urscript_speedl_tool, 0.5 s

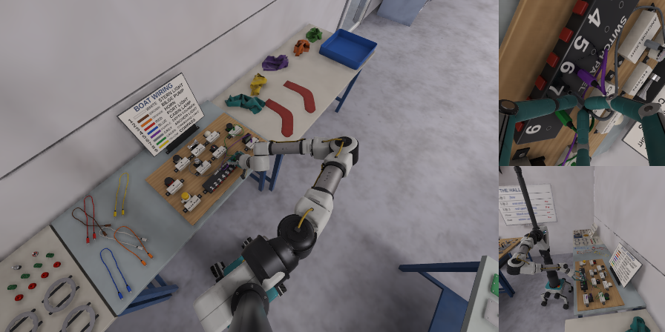R -109 1044 583, -55 70 45, -54 -71 45, 9, tips 0 -13 199, 8 6 199, -8 6 199. Base. Camera 1105, 0 89 46, 100 0 0

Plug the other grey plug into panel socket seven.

speedl(in_tool([0.000, -0.022, 0.013, 0.00, 0.00, 0.00]), a=5)
rq_move(254)
set_thumb([0.000, 0.000, 0.000])
set_index([0.000, 0.000, 0.000])
set_middle([0.000, 0.000, 0.000])
set_base([0.000, 0.000, 0.000])
